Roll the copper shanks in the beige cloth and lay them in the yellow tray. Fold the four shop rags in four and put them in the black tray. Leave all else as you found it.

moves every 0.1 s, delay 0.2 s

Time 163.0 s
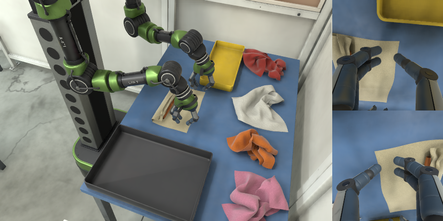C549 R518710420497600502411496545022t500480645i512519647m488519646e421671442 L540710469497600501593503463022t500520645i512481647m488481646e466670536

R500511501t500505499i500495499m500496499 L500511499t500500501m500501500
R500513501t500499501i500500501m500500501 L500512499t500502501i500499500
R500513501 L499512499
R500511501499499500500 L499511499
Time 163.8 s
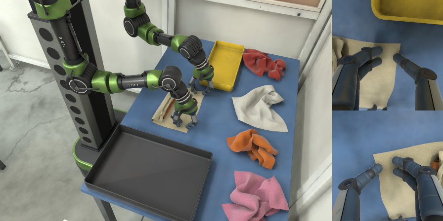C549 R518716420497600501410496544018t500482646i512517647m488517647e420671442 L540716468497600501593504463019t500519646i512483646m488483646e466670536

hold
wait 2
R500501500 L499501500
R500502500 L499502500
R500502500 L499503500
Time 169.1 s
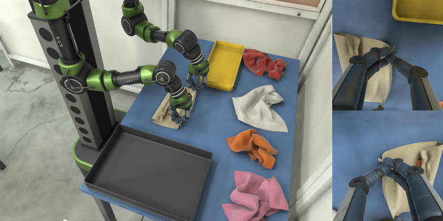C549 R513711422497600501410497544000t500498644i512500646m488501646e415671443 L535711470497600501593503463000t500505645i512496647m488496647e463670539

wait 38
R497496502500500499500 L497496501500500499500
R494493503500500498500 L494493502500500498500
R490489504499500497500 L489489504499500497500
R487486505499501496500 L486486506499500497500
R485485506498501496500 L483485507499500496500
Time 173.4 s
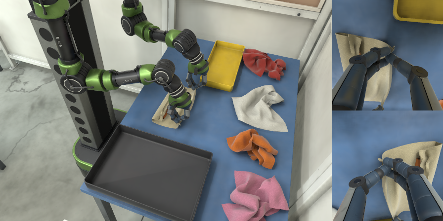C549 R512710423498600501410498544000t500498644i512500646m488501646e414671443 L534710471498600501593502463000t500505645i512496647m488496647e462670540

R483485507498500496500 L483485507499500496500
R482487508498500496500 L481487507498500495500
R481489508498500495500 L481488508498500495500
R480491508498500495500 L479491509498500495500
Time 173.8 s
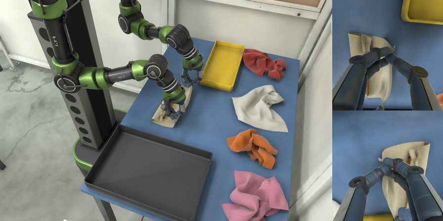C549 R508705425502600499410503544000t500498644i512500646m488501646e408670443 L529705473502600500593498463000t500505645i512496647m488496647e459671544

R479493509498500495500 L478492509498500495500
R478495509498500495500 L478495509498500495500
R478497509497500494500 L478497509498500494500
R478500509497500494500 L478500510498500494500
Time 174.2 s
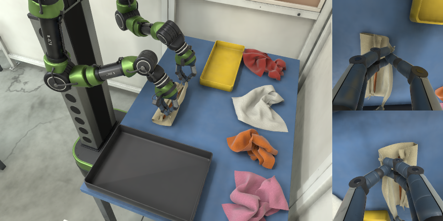C549 R502702427508600497411509544000t500498644i512500646m488501646e399669444 L522702475508600497593491463000t500505645i512496647m488496647e454670550

R479502509497500494500 L478502510497500494500
R479505509497500494500 L478504509497500494500
R479507508497500494500 L479507509497500494500
R480509508497500493500 L480510509497500493500
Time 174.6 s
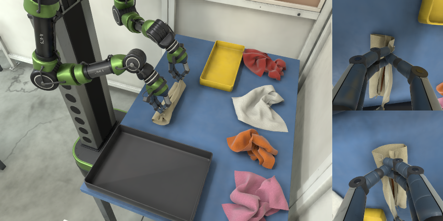C549 R495702430515599493412516544000t500498644i512500646m488501646e388666443 L516702478515599494592484463000t500505645i512496647m488496647e449669559

R481511508497500493500 L481512508497500493500
R482513508497500493500 L481513508497500493500
R483514508497499494500t500497501i500504500m500503500 L482514507497500494500
R484515507497499494500 L483516507498500494500
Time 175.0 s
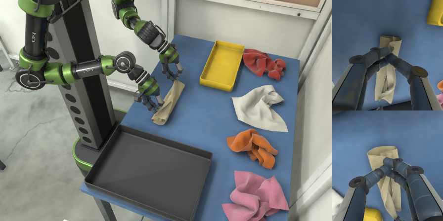C549 R489705432522597490413524543000t500498644i512500646m488501646e377662440 L509705481523597491590476464000t500504645i512496647m488496647e447667569

R485516506497500494500 L485517506498500494500
R487514505498500495500t500504498i500497498m500497498 L487515506498500495500
R490511504498500496500i500496498m500496498 L490512505498501496500
R494507503t500501500i500498500m500498500 L494507503
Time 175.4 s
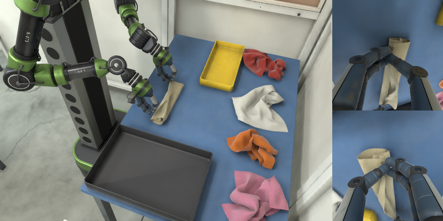C549 R484710435528595486415531542000t500496645i512504646m488504647e369657434 L504710483529595489588469465000t500504645i512496647m488496647e448664577

Rm500499500
Ri500499500
Rt500499500m500500499
Ri500500499
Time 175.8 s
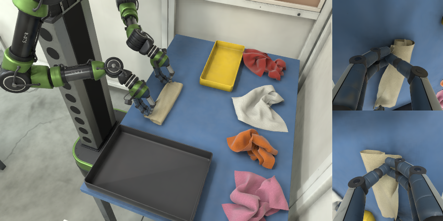C549 R482713435531594485416534542000t500496645i512504647m488504647e367655429 L502713484532594487587466465000t500504645i512496647m488496647e449663581

hold
Rt500501500i500499500m500499500
Rt500502499i500498499m500498499
hold
Rt500501500m500499500
Rt500501500m500498500
hold
R500500500t500500499i500499500m500499500
Rt500500499
hold
R500500500t500501500m500499499
Rt500502500
Rm500499499
R500500500
Rt500501500
Rm500499500
Rt500500499
Rt500500499
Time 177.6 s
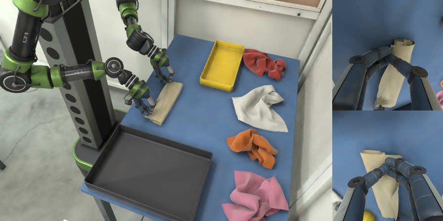C549 R482713435531594485416534542000t500496645i512504647m488504647e367655429 L502713484532594487587466465000t500504645i512496647m488496647e449663581

hold
Rt500501500
Rt500502500i500498499m500498499
hold
Ri500499499m500499499
Rt500501500
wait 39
L499502500
L498505500500499500500
L498507500
L498507500
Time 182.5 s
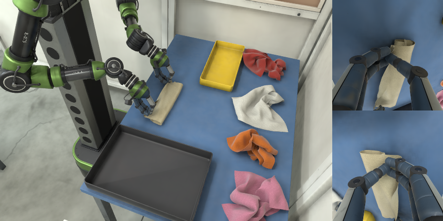C549 R482713435531594485416534542000t500496645i512504646m488504646e367655429 L502713484532594487587466465000t500504645i512497647m488496647e449663581

hold
hold
L499501501
L499500501
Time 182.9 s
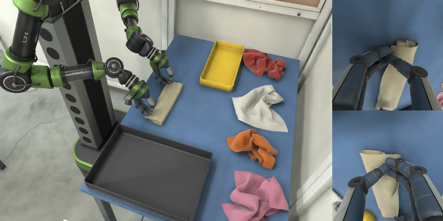C549 R482713435531594485416534542000t500496645i512504646m488504646e367655429 L502715484532594487587466466000t500504645i512497647m488496647e450663581

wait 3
Lm500517491
Lt500487492i500511494m500511494
Lt500501498i500497498m500498498
Lt500512501i500489500m500489500
Lt500513501i500487500m500487500
Lt500512502i500489501m500489501
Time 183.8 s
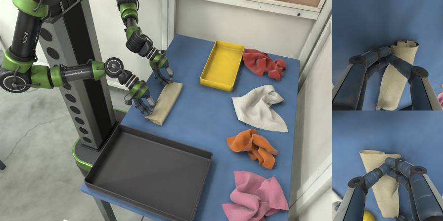C549 R482713435531594485416534542000t500496645i512504646m488504646e367655429 L501715484532594487587466465000t500505644i512496646m488495646e450663581

Lt500505500i500495500m500495500
Lt500501500m500499500
hold
hold
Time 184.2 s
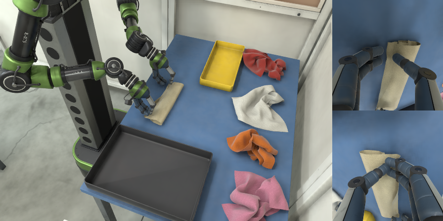C549 R482713435531594485416534542000t500496645i512504646m488504646e367655429 L501715484532594487587466465017t500518645i512484646m488483646e450663581

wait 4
R500497500 L500497500t500503500i500497500m500497500
R500494500t500493501i500506501m500506501 L499493500t500512500i500488500m500488500
R501491501t500480502i500519502m500519502 L499488500t500519500i500480500m500480500
R502489501501500501500t500462501i500533501m500532501 L499485499t500524500i500475500m500475500
R505491501501500503500i500535500m500535500 L500486497501500501500t500518500i500481500
R507493501502500505500t500477498m500525498 L502488495501501503500
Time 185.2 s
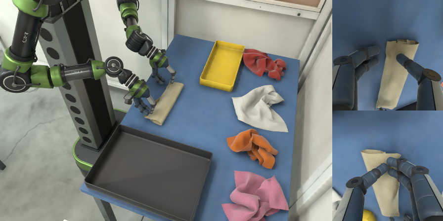C549 R482711435531594485416534542004t500489646i512510647m488510647e367655429 L501713484532594487587466465038t500528646i512474646m488473647e450663581

R509495502502499506500i500513498 L504492492502501505500
R509497502503499506500i500505499 L505495490503501506500
R510498502503499506500m500502500 L506497488503500506500
R510499502503499506500 L506498488503500507500
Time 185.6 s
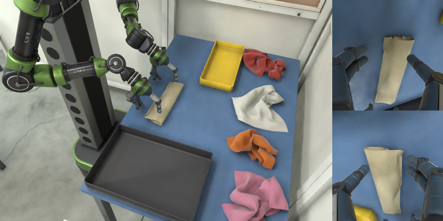C549 R484709436527595487414530542071t500455646i512543647m488543647e370657432 L502709483529595488588469465073t500546646i512455646m488456646e450664579

R510499503503499507500 L506499487503501507500
R510499503503499507500 L506499487503501507500
R509499503503499507500 L506499488503501507500
R510499503503499506500 L506498488502501507500
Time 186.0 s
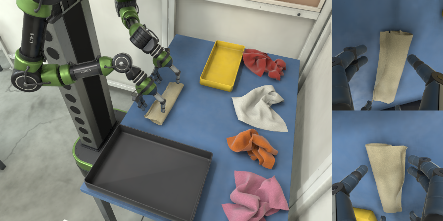C549 R487709436520597491412522542074t500454645i512545647m488545647e375661436 L503709479522597492590477463074t500546646i512455646m488455646e449666572

R510499502503499506500 L506498488503501507500
R510499502503499506500 L506498487503501507500
R510499503503499506500 L506498487503501507500
R509499503502499507500 L505499488503501507500
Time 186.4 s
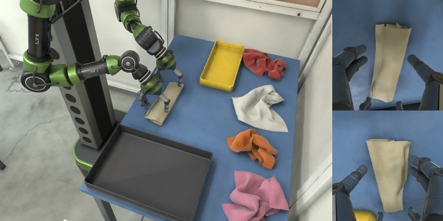C549 R490708437513599494410514542074t500454645i512545647m488545647e382664438 L505709475514599495591485461074t500546646i512455646m488455646e450668564

R510498503502499507500 L505499488502501507500
R509498502502499506500 L506498488502501506500
R508498502503499505500 L505498489502500505500
R506499502502500504500 L504499492502500504500
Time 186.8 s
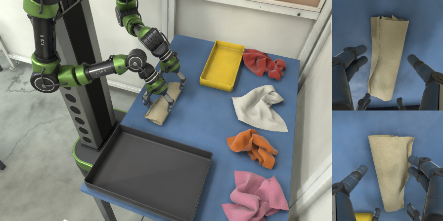C549 R493708438506600497409506541074t500454645i512545647m488545647e389666440 L507708471506600498591494460074t500546646i512455646m488455646e453670556

hold
hold
hold
L499499500
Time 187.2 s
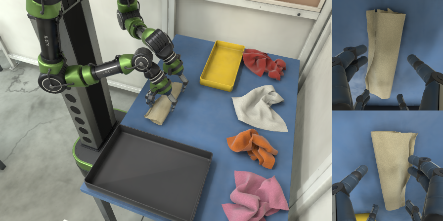C549 R496708439501600500409501541074t500454645i512545647m488545647e394668441 L508708468501600500592499460074t500546646i512455646m488455646e455670551

hold
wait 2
R500502500 L500502500
R500506500 L499506501
R500511500 L499511501500500501500
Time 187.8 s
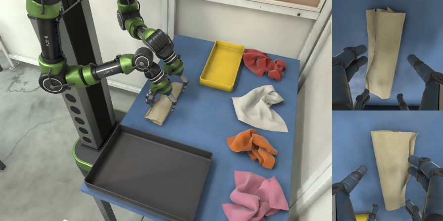C549 R496708439500600500409501541074t500454645i512545647m488545647e395668441 L508708467501600500592499460074t500546646i512455646m488455646e455670550

R499514500501499500500 L499514501
R499516501 L499516500
R499517501 L499517500
R499515501 L499515500
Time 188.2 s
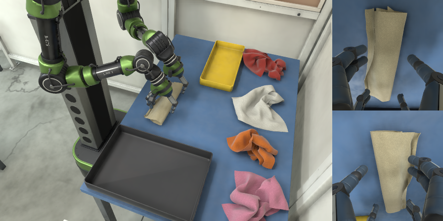C549 R496711439500600500409500540074t500454645i512545647m488545647e394668441 L508711467500600500592500460074t500546646i512455646m488455646e455670551

R499512500 L500512500
hold
hold
L499501501
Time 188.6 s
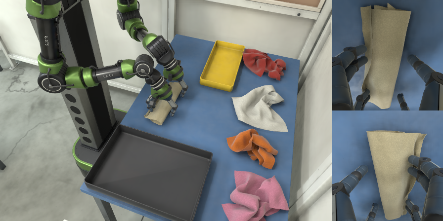C549 R496716439500600500408500540074t500454645i512545647m488545647e394668441 L508716467500600500591500460074t500546646i512455646m488455646e455670551

R500500501 L499500501
hold
hold
Rt500505500i500495500m500495500 Lt500495500i500505500m500505500
hold
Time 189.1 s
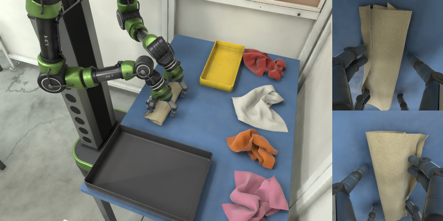C549 R496717439500600501408500540074t500454645i512545647m488545647e394668441 L508717467500600500592500460074t500546646i512455646m488455646e455670551

Rt500505500i500495500m500495500 Lt500495500i500505500m500505500
Rt500505500i500495500m500495500 Lt500495500i500505500m500505500
Rt500505500i500495500m500495500 Lt500495500i500505500m500505500
Rt500505500i500495500m500495500 Lt500495500i500505500m500505500
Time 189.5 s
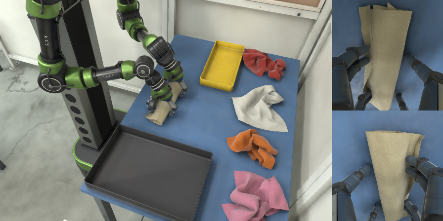C549 R496717439500600500408500540064t500459645i512540647m488540647e394668441 L508717467500600500592500460064t500541646i512460646m488460646e455670551

Rt500505500i500495500m500495500 Lt500495500i500505500m500505500
Rt500505500i500495500m500495500 Lt500495500i500505500m500505500
Rt500505500i500495500m500495500 Lt500495500i500505500m500505500
Rt500505500i500495500m500495500 Lt500495500i500505500m500505500
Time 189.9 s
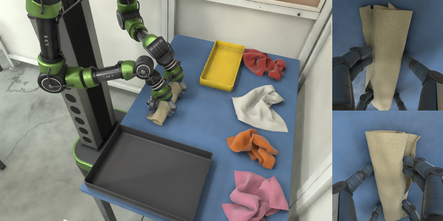C549 R496717439500600500408500540053t500465645i512534647m488535647e394668441 L508717467500600500592500460052t500535646i512465646m488466646e455670551

Rt500505500i500494500m500495500 Lt500495500i500505500m500505500
Rt500505500m500495500 Lt500494500i500505500m500505500
Rt500502500i500494500m500494500 Lt500499500i500505500m500505500
Rt500501499i500493499 Li500505500m500506500
Rm500493499 Lt500499499i500506499
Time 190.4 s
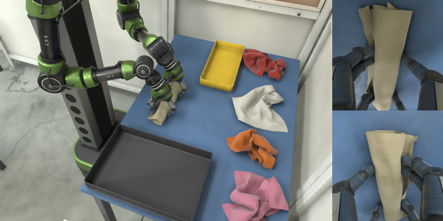C549 R496717439500600500408500540046t500468646i512531647m488531647e394668441 L508717467500600500592500460046t500533646i512469647m488469647e455670551

Rt500501499i500493499m500493499 Lm500506499
Rt500501500m500493499 Lt500499499i500506499m500507499
Rt500501500i500494499
Rt500501500i500494499m500493499 Lt500499500
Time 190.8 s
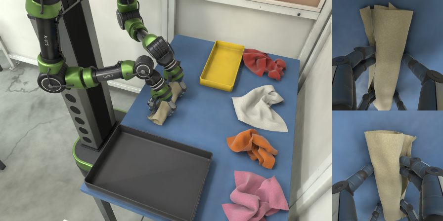C549 R496717439500600500408500540046t500465645i512528647m488528647e394668441 L508717467500600500592500460046t500535646i512471647m488471647e455670551

Rt500501499i500493499 Lt500499500i500505500m500506500
Rt500501499m500493499 Lt500499500i500505500
Rt500501500 Lt500499500i500505500m500507500
Rt500500501i500494499m500493499 Lt500499500i500506500m500508499
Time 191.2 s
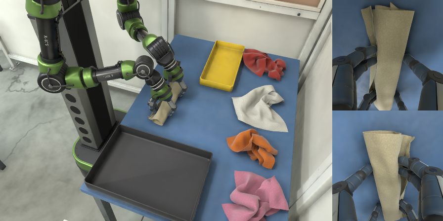C549 R496717439500600500408500540046t500463646i512526647m488526647e394668441 L508717467500600500592500460046t500537646i512473647m488474647e455670551

Ri500494499 Lt500499500i500507500m500508499
Rt500501500i500494500 Lt500499499i500507499m500503498
Rt500500499i500494499m500494499 Lt500500499i500508499m500502499
Ri500493499m500494499 Li500508499m500502499
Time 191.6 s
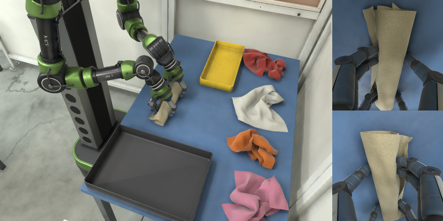C549 R496717439500600500408500540046t500459646i512523647m488523647e394668441 L508717467500600500592500460046t500540646i512477648m488477648e455670551

Rt500500499i500493499m500494499 Lt500496500i500506498m500504499
Rm500494499 Lt500486498i500511496m500511497
Rt500501500i500493499 Lt500476495i500517493m500516494
Rt500501500i500493499m500494499 Lt500474494i500519492m500518493
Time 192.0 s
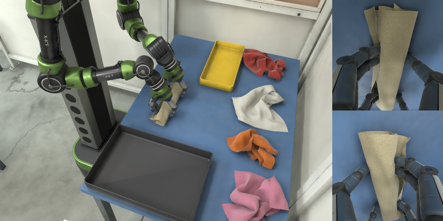C549 R496717439500600500408500540046t500456645i512520647m488520647e394668441 L508717467500600500592500460046t500542645i512479648m488479647e455670551

Ri500496499
Rt500501500i500499499m500494499 Lt500478496i500518494m500516495
Rt500501500i500499499 Lt500483498i500515495m500513496
Rt500506500i500494498m500495498 Lt500488499i500512497m500510497
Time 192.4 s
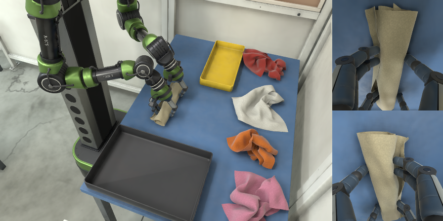C549 R496717439500600500408500540046t500455645i512518647m488518647e394668441 L508716467500600500592500460043t500539644i512478647m488479646e455670551

Rt500515499i500488496m500489496 Lt500492500i500509498m500507498
Rt500524496i500482493m500483493 Lt500494500i500507498m500505499
Rt500526495i500481492m500481492
hold
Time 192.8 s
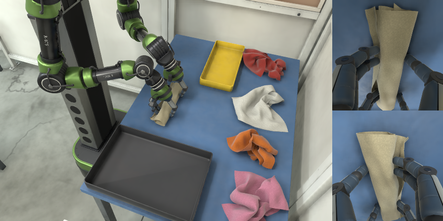C549 R496717439500600500408500540045t500455645i512517647m488518647e394668441 L508716467500600500592500460044t500540645i512478647m488479647e455670551

Rt500525496i500480492
R499501500500500501500t500520498i500483495m500484494
Rt500515499i500486496m500487496
Rt500510500i500490498m500490497
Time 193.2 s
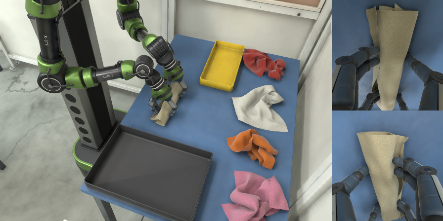C549 R496717439501600500408500540042t500458644i512516646m488518647e394668441 L508716467500600500592500460044t500540645i512478647m488479647e455670551

Rt500506500i500493498m500494498
Rt500506500
R500501500
hold
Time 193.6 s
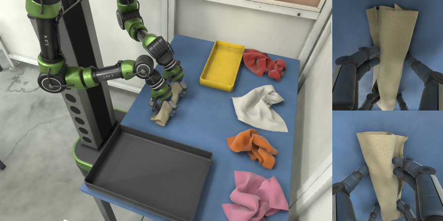C549 R496716439500600500408500540043t500456645i512516647m488517647e394668441 L508716467500600500592500460045t500540645i512478647m488479647e455670551

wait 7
R501501499i500496499m500496499 L500501500500500501500i500505499m500503499
R503501499i500505500m500505500 L502501500t500495500i500498499m500496499
R505501498500501501500t500507501i500515500m500515500 L503501499501500502500i500490500m500489500
R507501497i500517499m500516499 L505501498t500497500i500488499m500487500
R507501497501501502500t500505500i500515499m500514499 L504500498501500502500t500498500i500488499
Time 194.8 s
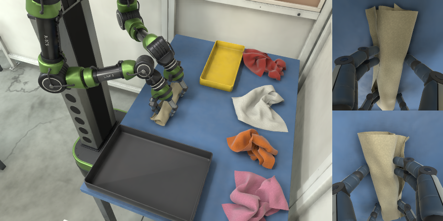C549 R496716439500600500408500540044t500458645i512520647m488520647e394668441 L509717467500600500592500460046t500539645i512476647m488477646e455670551

R505500498t500503500i500508500m500507500 L503500499t500499501i500494500
R503500499t500501500i500503500
hold
R500499500
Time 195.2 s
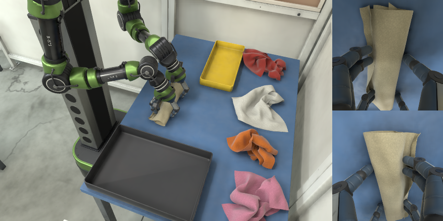C549 R499717438498600501409498541054t500464646i512535647m488535647e398669442 L510717466498600501592503460054t500537646i512464647m488466647e456671549

hold
Lt500500499
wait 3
R499501501 L499500500
R499502501 L499501500
R499503501 L499502500
R499503500 L499503501
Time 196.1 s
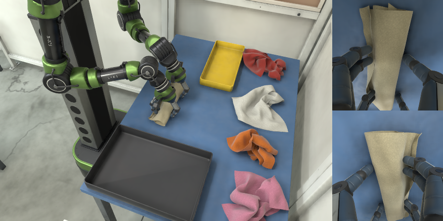C549 R499717437498600501409498541054t500464646i512535647m488536647e398669442 L510717467497600501592503460054t500536645i512464647m488465647e456671549

Rt500499500 L499504501t500500501
hold
L499503501
Li500501500
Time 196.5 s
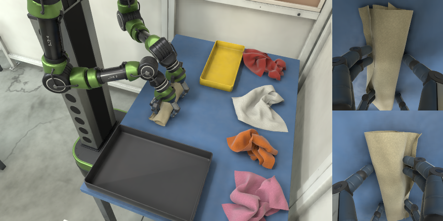C549 R499717437499600501409498541054t500464645i512535647m488536647e398669442 L510717466498600501592502460054t500536645i512464647m488465647e456670549

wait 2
Rt500505500i500495500m500495500 Lt500495500i500505500m500505500
L500502501
Ri500495500m500495500 Li500505500m500505500
Rt500505500i500495500m500495500 L499503501t500495500i500505500m500505500
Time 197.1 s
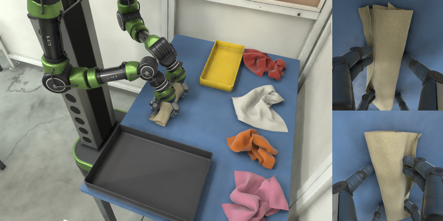C549 R499717437499600501409499541053t500465645i512535647m488535647e398669442 L510717466499600500592502460053t500536646i512465647m488466647e456670549

Rt500505500i500495500m500495500 Lt500495500i500506500m500505500
Ri500495500m500494500 Lm500505500
Rt500505500i500494500 L499502501i500506500m500506500
Rm500494500 Lt500499500
Rt500501500i500494500m500498500 Li500507499m500507499
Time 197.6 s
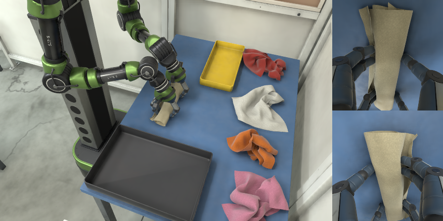C549 R499717437499600501409498541046t500467646i512530647m488531647e398669442 L510717466498600501592502460047t500534646i512470647m488471647e456670549

Rt500506499i500495499m500494499 Li500503499m500503499
R499502500t500515496i500488496m500488496 Lt500489498i500509498m500509498
Rt500524492i500482494m500481494 Lt500480495i500515496m500515496
Rt500525492i500480494m500480494 Lt500474492i500520494m500520494
R499502501
Lt500476493
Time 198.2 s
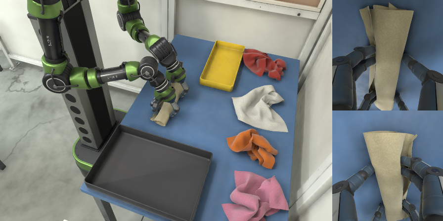C549 R499717437498600501409498541045t500468645i512529647m488530647e398669442 L510717466498600501592502460045t500533645i512471647m488472647e456671549

hold
hold
hold
R499503500
hold
R499502500
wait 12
L499501501
R499500500 L499500501
R499499500 L499499501
R499498500 L499498501
R499497501 L499497501
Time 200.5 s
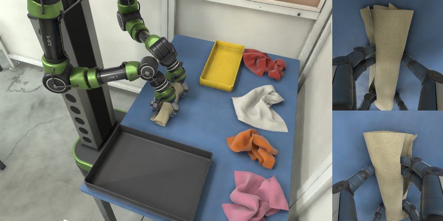C549 R499717437498600501409498540044t500468645i512529647m488529647e398669442 L510717466498600501592502460044t500533645i512471647m488472647e456671549

R500496501 L500496501
R500496500 L500496500
R500496500 L500496500t500482496i500515496m500516496
R499497500i500482495 L499497500t500486497i500511497m500512497
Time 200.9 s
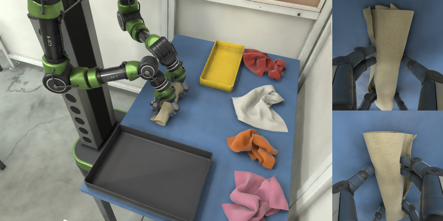C549 R499716438498600501409498540043t500469645i512529647m488529647e398669442 L510716467498600501592503460042t500531645i512472647m488473647e456671549

L499497501t500491498i500508498m500508498
R499498501i500483495 L499498501t500492499
Rt500520494i500485496m500485496 Lt500491499i500507499m500508499
Rt500514497i500489498m500489498 Lt500496500i500504500m500504500
